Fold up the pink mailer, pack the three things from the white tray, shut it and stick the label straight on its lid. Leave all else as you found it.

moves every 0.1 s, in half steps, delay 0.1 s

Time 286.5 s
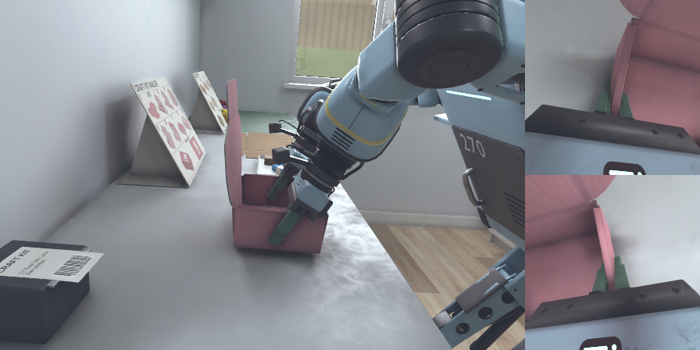C515 R508577484451587499501502600009e554523560 L509578425450586499501502600009e546488362

R499502502504502501500
hold
R498504499504502501506
R497512501e494498494
R499522502
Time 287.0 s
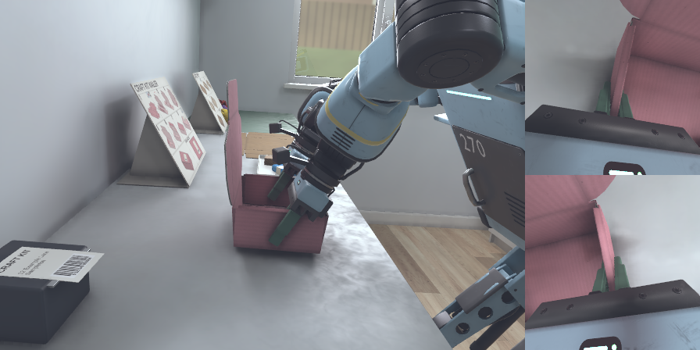C515 R508577484450587499501502600009e554522560 L509578425450586499501502600009e546488362

R499532502
R501542503
R502548505
R503546503
R502546505
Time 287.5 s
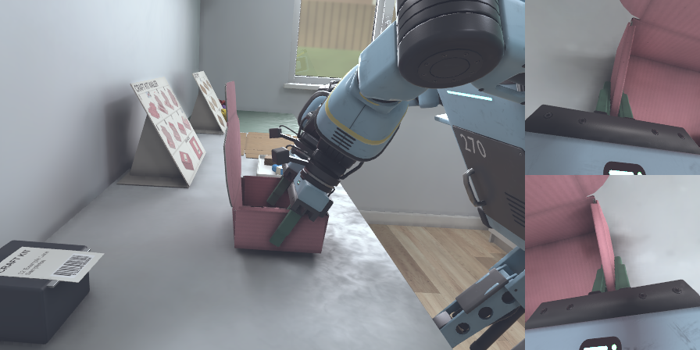C515 R508580484449586498501503600009e555524560 L509578425451587498501502600009e545488362

R501544504507502498515
R501542504
hold
hold
hold
